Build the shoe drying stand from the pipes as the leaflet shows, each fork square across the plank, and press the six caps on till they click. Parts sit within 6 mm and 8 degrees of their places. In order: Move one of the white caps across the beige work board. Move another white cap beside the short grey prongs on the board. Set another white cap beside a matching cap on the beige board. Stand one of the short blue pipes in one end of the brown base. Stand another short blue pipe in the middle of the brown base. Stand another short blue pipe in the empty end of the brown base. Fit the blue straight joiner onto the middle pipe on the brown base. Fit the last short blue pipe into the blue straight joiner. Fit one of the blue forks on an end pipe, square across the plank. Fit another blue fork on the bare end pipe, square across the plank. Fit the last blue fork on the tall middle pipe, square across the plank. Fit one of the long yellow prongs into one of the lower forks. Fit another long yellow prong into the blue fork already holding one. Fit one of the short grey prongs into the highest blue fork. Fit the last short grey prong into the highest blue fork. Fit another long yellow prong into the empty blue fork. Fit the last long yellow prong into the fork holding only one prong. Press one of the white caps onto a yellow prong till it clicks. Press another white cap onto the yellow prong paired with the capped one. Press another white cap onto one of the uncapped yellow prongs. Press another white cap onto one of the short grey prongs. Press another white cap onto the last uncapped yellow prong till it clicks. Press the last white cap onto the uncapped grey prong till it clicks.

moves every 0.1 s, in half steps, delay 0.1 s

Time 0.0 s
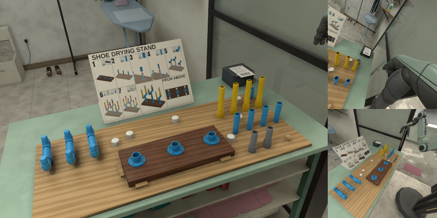C533 R633588468500600500501500600115t519487648i527625649m505626650r484626645e618594383

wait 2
Ri501500500m501500500r500488501
Ri502500500m502500500r500451492
Ri503500500m502500500r502430465
Rm502500500r503442438
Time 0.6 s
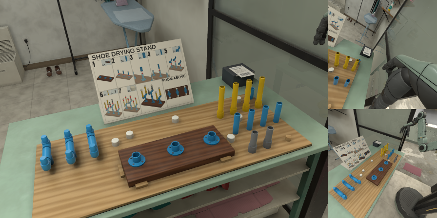C533 R633588468500600500501500600115t519487648i529625649m507626650r483575635e618594383

Rr503474446
Rr501495471
hold
hold
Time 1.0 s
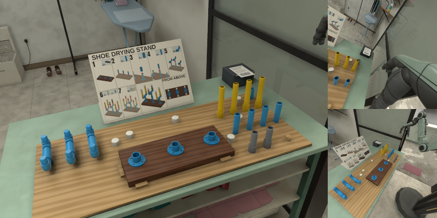C533 R633588468500600500501500600115t519487647i530625649m508626650r487548581e618594383

Rr500500499 B501500503
B504500511
B509500523
R496502502 B513500534
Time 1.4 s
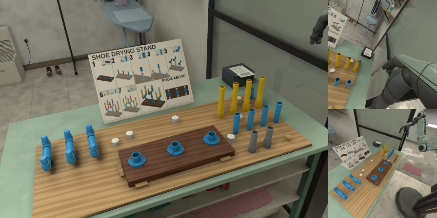C533 R627588471500600500498500600115t519487647i530625649m508626650r487548580e615594386

B517501544
R495502504 B520501551
B522501556
B523501560
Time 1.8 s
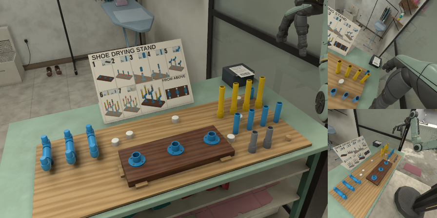C533 R599588483500600500483500599115t519487647i530625649m508626650r487548580e600594396

B524501562
B524501561
B523501558
B520501553
